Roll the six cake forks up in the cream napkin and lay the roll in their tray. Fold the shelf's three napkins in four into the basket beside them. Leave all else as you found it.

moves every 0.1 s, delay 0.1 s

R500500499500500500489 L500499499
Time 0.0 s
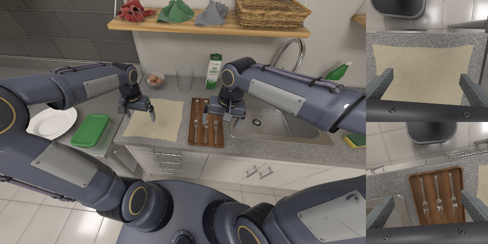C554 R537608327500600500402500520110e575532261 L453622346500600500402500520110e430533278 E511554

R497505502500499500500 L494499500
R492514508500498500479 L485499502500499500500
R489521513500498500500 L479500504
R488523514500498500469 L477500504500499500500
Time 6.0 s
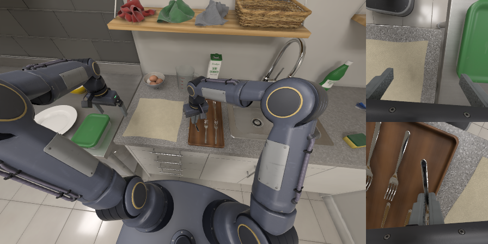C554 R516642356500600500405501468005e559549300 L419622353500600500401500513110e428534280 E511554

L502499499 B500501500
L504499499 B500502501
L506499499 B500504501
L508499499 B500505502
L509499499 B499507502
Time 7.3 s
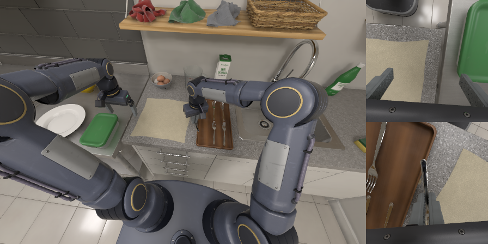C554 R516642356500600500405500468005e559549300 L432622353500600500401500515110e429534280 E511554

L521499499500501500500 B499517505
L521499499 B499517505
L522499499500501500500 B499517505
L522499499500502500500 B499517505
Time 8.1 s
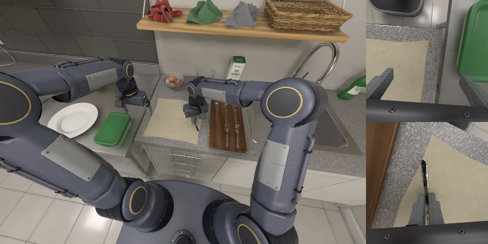C554 R516642356500600500405501468005e559549300 L449622353500600500402500518110e431534283 E511554

L519499498500501500500 B499515505
L518499499 B499514505
L517499499500501500500 B499513504
L516499498 B500512504
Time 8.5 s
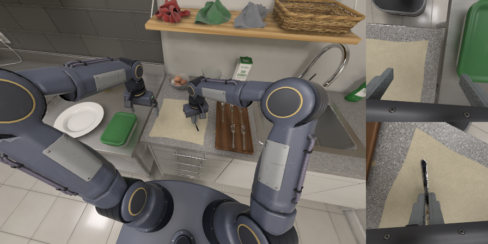C554 R516642356500600500405501468005e559549300 L457621353500600500402500519110e432534284 E511554

L513499498500501499500 B500511503
L513499498 B500509503
L511499498500501500500 B499508502
L509499498 B499506502
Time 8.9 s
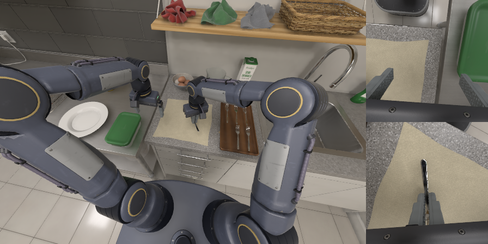C554 R516642356500600500405501468005e559549300 L463621353500600500402500521110e433534286 E511554

L507499498 B500505502
L504500499 B500503501
hold
hold
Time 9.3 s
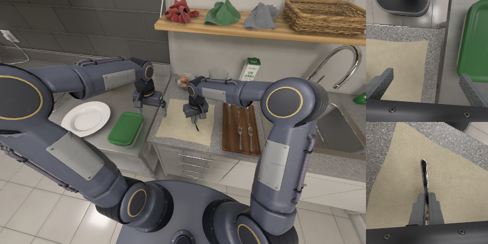C554 R516642356500600500405501468005e559549300 L465622353500600500402500521110e434534287 E511554

R501499498
hold
hold
R499500509500493500500
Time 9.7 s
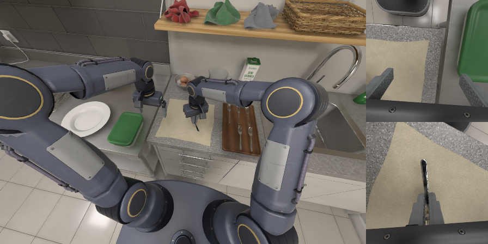C554 R516642356500600500405500468005e559549300 L465622353500600500402500521110e434534287 E511554

R498501519500485500500
R497502523500482500500
R497502522500482500500
R497502520501482500500
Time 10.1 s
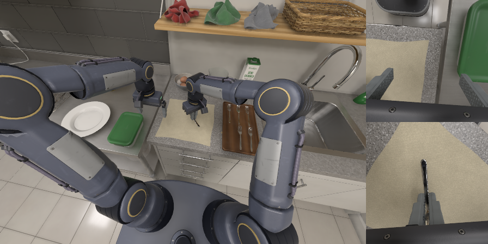C554 R515643364500600500414500449005e558553304 L465622353500600500402500521110e434534287 E511554

R497502518501483500500
R498503517500483500500
R498504517500482500500
R498505515500482500500
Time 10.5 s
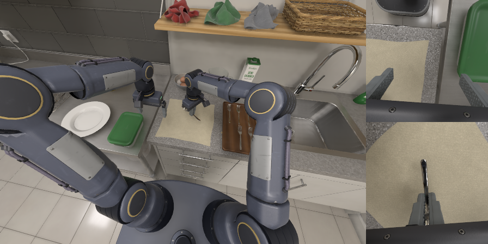C554 R514645372500600500430500429005e556560310 L465622353500600500402500521110e434534287 E511554

R499505513500482500500
R499505511501482501500
R499504510501483501500
R499505508500482500500
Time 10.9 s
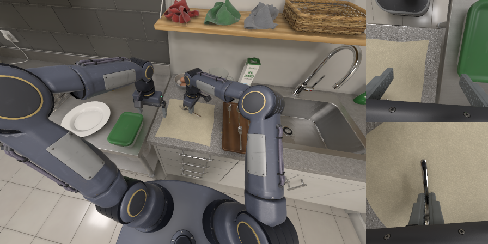C554 R513647378500600500451500413005e555566315 L465622353500600500402500521110e434534287 E511554

R499505506500482500500
R500506503501483500500
R500506501501484500500
R500506500500489500500
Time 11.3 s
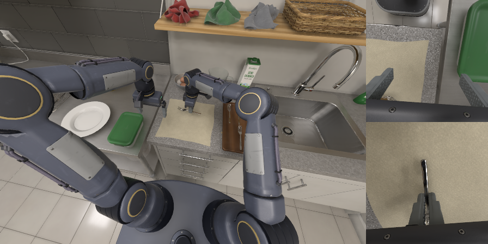C554 R513650381500600501475500403005e555570317 L465622353500600500402500521110e434534287 E511554

R500506500
R501508499
R501509499
R501510499
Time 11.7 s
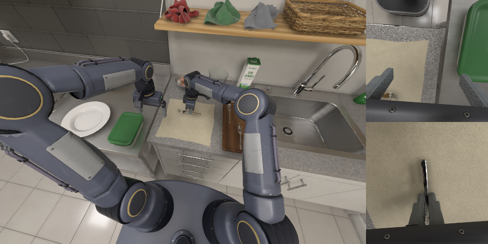C554 R513653381500600500481500402005e555572318 L465622353500600500402500521110e434534287 E511554

R500509499
R500505498
R501501498
R501499499
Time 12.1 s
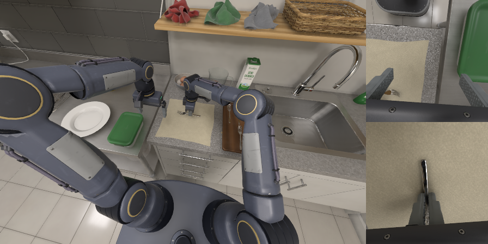C554 R513657381500600500481500402005e555573319 L465622353500600500402500521110e434534287 E511554

hold
R500499499500500500513
hold
hold
hold
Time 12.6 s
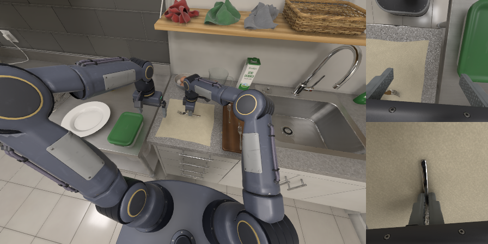C554 R513657381500600500481500402006e554573319 L465622353500600500402500521110e434534287 E511554

hold
hold
hold
hold
R501493499500502500500
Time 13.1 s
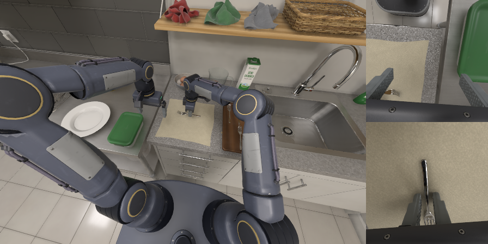C554 R513657381500600500481500402018e554573319 L465622353500600500402500521110e434534287 E511554

R501486499500505500504
R501483499500506500500
R501486498500507500500
R505487495500512500500
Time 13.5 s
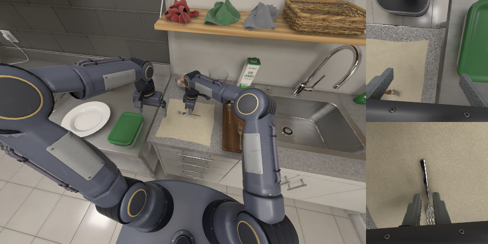C554 R513652381500600500474500403018e554571318 L465622353500600500402500521110e434534287 E511554

R511486492500517500500
R519486487500519500500
R527486482500520500503
R534487477500519500500
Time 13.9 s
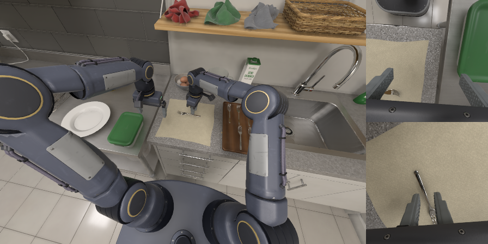C554 R518646377500600500451500413025e557565314 L465622353500600500402500521110e434534287 E511554

R538488475500519500500
R540489473500520500500e529477475
R539491473500520500500
R539493474500520500500
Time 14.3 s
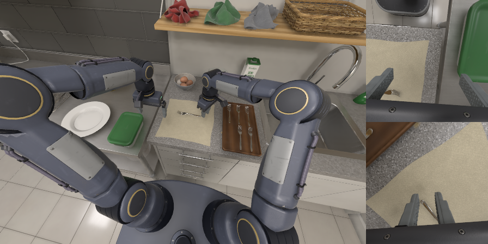C554 R534642367500600500428500430025e568555305 L465622353500600500402500521110e434534287 E511554

R535496476500519500503
R532499478499518500500
R532501478499518500500
R533502478500518500500
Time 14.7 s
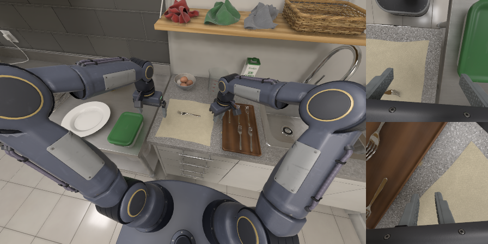C554 R549640357500600500412500453025e577547294 L465622353500600500402500521110e434534287 E511554

R534503477500517500500
R533505477500517500500
R533507477500517500500
R531507479500517500500
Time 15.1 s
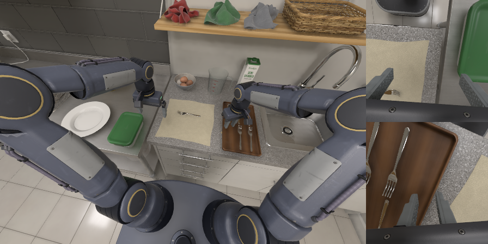C554 R563643348500600500403500477028e582543285 L465622353500600500402500521110e433534287 E511554

R528508481500517500500
R525508483500518500500
R521508485499517500500
R515508489499517500500
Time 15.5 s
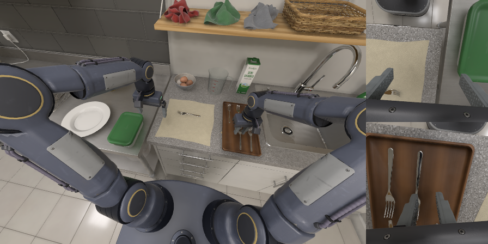C554 R574646341500600501400500503028e585541278 L465622353500600500402500521110e433534287 E511554

R509509493500516500500
R504509496500510500500
R501509498
R500510499
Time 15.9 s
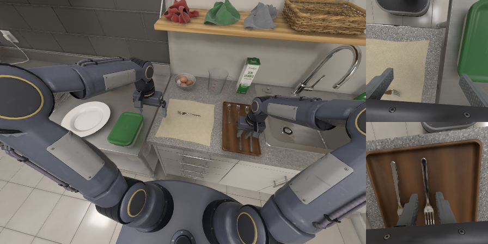C554 R578650338499600500402500521028e586541278 L465622353500600500402500521110e433534287 E511554

R500511499
R500511499
R500510499
R499507499
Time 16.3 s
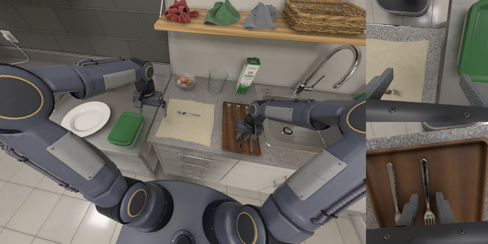C554 R578655338500600500402500521028e586542281 L465622353500600500402500521110e433534287 E511554

hold
hold
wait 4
R499499500
hold
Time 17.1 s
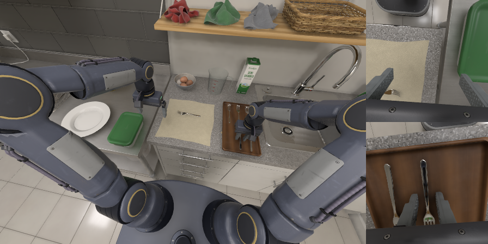C554 R578656338500600500402500521028e586543282 L465622353500600500402500521110e433534287 E511554

hold
hold
R500500499500500500472
hold
hold
R500499499
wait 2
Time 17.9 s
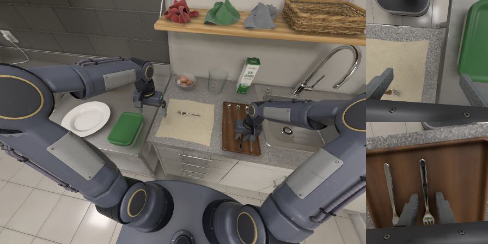C554 R578656338500600500402500521028e586543282 L465622353500600500402500521110e433534287 E511554

hold
hold
hold
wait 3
R500490499
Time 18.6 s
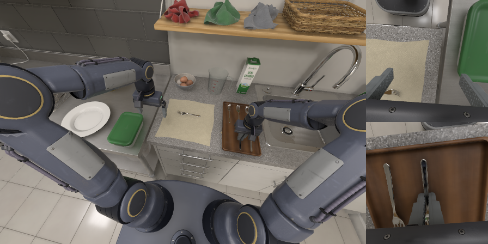C554 R578656338500600500402500521005e586543282 L465622353500600500402500521110e433534287 E511554

R500480499
R500477499
R499482499500499500500
R497486501500493500500
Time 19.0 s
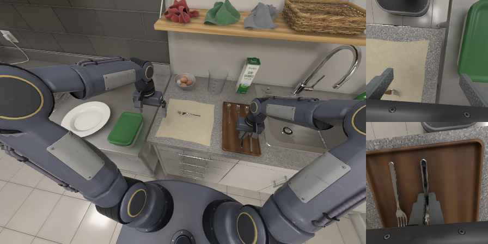C554 R578650338500600500402500521005e585541279 L465622353500600500402500521110e433534287 E511554

R493489503500486500500
R487490506500483500500
R481490510501482500500
R475491513501482500500
